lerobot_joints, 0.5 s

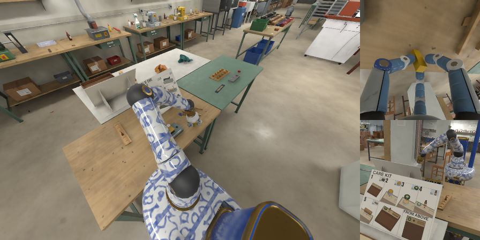R joints 7 55 -57 116 70 30 -11, 303 -410 42, -4 -35 -94, -11 -93 35, 23, tips 0 -19 146, 17 10 146, -17 10 146. Torso joints 590. Base. Camera -7 94 760, 44 -48 -76, -74 -68 0
{"j1.pos": 7.3, "j2.pos": 55.3, "j3.pos": -57.4, "j4.pos": 116.0, "j5.pos": 70.3, "j6.pos": 29.5, "j7.pos": -10.7, "grip.pos": 16, "thumb_x.pos": 0.0, "thumb_y.pos": -19.3, "thumb_z.pos": 146.2, "index_x.pos": 16.6, "index_y.pos": 9.8, "index_z.pos": 146.3, "middle_x.pos": -17.1, "middle_y.pos": 9.9, "middle_z.pos": 146.4, "t1.pos": 589.7, "forward.pos": 0.0, "left.pos": 0.0, "turn_left.pos": 0.0}

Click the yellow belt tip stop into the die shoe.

{"j1.pos": 7.3, "j2.pos": 55.3, "j3.pos": -57.4, "j4.pos": 116.0, "j5.pos": 70.3, "j6.pos": 29.5, "j7.pos": -10.7, "grip.pos": 1, "thumb_x.pos": 0.0, "thumb_y.pos": -7.7, "thumb_z.pos": 141.6, "index_x.pos": 1.6, "index_y.pos": 1.3, "index_z.pos": 138.9, "middle_x.pos": -2.0, "middle_y.pos": 1.3, "middle_z.pos": 138.9, "t1.pos": 589.7, "forward.pos": 0.0, "left.pos": -0.1, "turn_left.pos": 0.0}
